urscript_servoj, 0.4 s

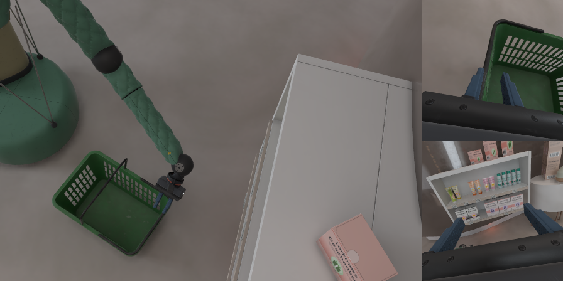R joints 46 67 -37 138 41 -35 -137, 674 -202 1097, 78 62 -11, 62 -78 1, 110. L joints 21 16 -4 48 -108 62 -95, 818 324 282, 35 -68 -65, -89 -46 0, 32. Torso joints 551. Camera 1340 109 2193, -32 26 -91, 51 86 6
servoj([0.8116, 1.1766, -0.6535, 2.4122, 0.7122, -0.6081, -2.3918]) # right
rq_move(0) # right
servoj([0.3657, 0.2780, -0.0669, 0.8410, -1.8863, 1.0878, -1.6547]) # left
rq_move(181) # left
set_torso([0.551])

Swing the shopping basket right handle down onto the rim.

servoj([0.8129, 1.1752, -0.6548, 2.4104, 0.7135, -0.6087, -2.3932]) # right
servoj([0.1790, 0.3217, -0.0583, 1.2586, -1.9427, 1.1476, -1.3929]) # left
rq_move(167) # left
